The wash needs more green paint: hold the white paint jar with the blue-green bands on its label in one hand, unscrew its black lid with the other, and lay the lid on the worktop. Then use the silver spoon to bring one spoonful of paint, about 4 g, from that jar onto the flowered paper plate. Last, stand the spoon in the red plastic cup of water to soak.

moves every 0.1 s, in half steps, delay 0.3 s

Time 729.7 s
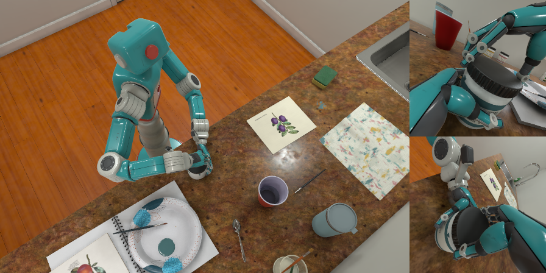C564 R490739342500600500584500554063t510492581i513571582m502569583r491566581l482563571e425717331 L491749341448519417415500553063t509512579i514425579m503427580r492428580l482428565e479747431

Lt500495503i500504503m500506502r500506502
Lt500499500i500502501m500506501r500505501
Lm500505500r500506500l500497498
Lt501494502i500504502m500501500r500501500
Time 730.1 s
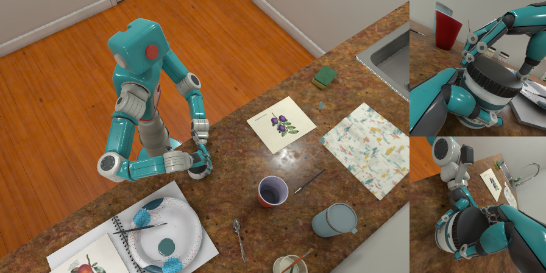C564 R490739343500600500584500554063t509492581i513571582m502569583r491567581l482563571e425717331 L491749341448519417415500553063t510511580i514426580m503429582r492429580l481432568e479747431

Lt501473506i500513504m500504500r500502501
Lt501455504i500523505m500509501r500506501
Lt502444497i499530504m500515500r500509502
L496498501i499529503m500517500r500511502
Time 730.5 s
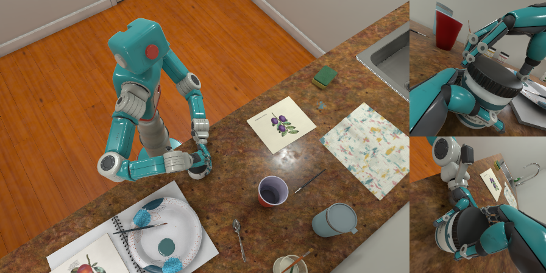C564 R490739342500600500584500554063t509492581i513571582m503569583r491567581l482563571e425717331 L491749341448519417415500553063t510516577i514426580m503432583r492431580l481431567e479747431

Rt504552493 Lt502452494m500518500r501512502l500501500
hold
Lm500518499
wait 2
L496502501
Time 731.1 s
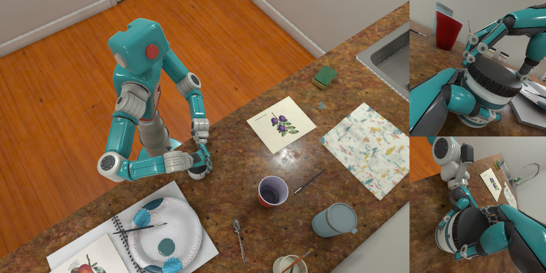C564 R490739342500600500584500554063t508492581i513571582m503569583r491567581l482563571e425717331 L491749342448519417415500553063t509507581i513430582m502432583r492431580l481431567e479747432

R497506503500496500500 L496504501e506490500
R497506503500484500500t505552493m500484500r502491501
R497506503500472500500
R497506503498464501500
R494504502498460501500
R494506502498456501500t496552493m504485500r505494501 Lt500452494i499526502m500516499r499511502
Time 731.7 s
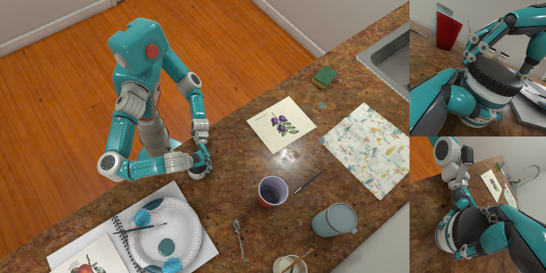C564 R490739342501600501582499557063t510492581i512571581m502569583r491567581l482563571e425717331 L491749341448519417415501553063t511507581i514430582m503432583r492431580l481431567e480746432

R494506502500458500500t491551492i503472503r505493500
R494506505500470500500t486550492
R494506505t484550491i506471503m506484499r506493500 Lt498451494i499523502m500516500r500510501
Rr505491501
